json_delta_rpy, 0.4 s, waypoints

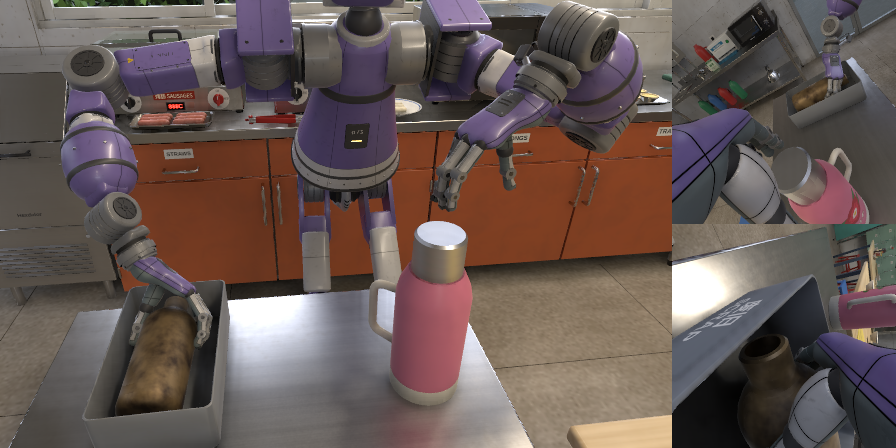R 428 -380 54, 60 -13 -79, -2 98 -17, 88, tips 15 -8 124, 21 95 125, 4 95 126, -12 94 122. L 496 89 337, 1 -1 -100, -26 97 -1, 96, tips 15 11 123, 21 -105 124, 4 -105 126, -13 -105 122. Base. Camera 1068 -177 633, -86 11 -50, 13 99 0

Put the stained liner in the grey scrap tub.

{"right": {"position": {"x": -0.3, "y": 0.9, "z": -9.0}, "rotation": {"roll": -0.1, "pitch": -0.2, "yaw": 0.0}, "grip": 0.76, "thumb": {"thumb_x": -1.1, "thumb_y": 31.0, "thumb_z": 3.0}, "index": {"index_x": -0.4, "index_y": -19.8, "index_z": 0.9}, "middle": {"middle_x": 0.8, "middle_y": -18.8, "middle_z": -2.2}, "ring": {"ring_x": -0.2, "ring_y": -7.8, "ring_z": 0.8}}, "left": {"position": {"x": -40.1, "y": 79.3, "z": 9.7}, "rotation": {"roll": 0.1, "pitch": 0.2, "yaw": -0.1}, "thumb": {"thumb_x": 0.1, "thumb_y": 0.1, "thumb_z": 0.0}, "index": {"index_x": 0.0, "index_y": 0.5, "index_z": 0.6}, "middle": {"middle_x": 0.0, "middle_y": -0.2, "middle_z": -0.3}, "ring": {"ring_x": 0.1, "ring_y": -0.2, "ring_z": 0.1}}, "base": {"forward": 0.0, "left": -0.2, "turn_left": 0.0}}
